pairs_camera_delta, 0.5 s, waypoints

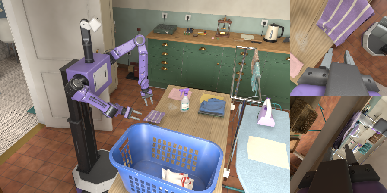R -46 168 2021, 95 31 -2, 31 -93 20, 41. L 37 59 2094, 25 86 44, -96 28 -2, 39. Base. Camera 2032, -1 -85 -53

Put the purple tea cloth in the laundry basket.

R: position x=-2 y=+5 z=-1 rotation rx=+10.7 ry=+5.5 rz=+2.1 grip=+3 | L: position x=-16 y=+17 z=+12 rotation rx=+2.3 ry=+21.2 rz=-6.6 grip=+3 | base forward=+0 left=+0 turn_left=+0.0
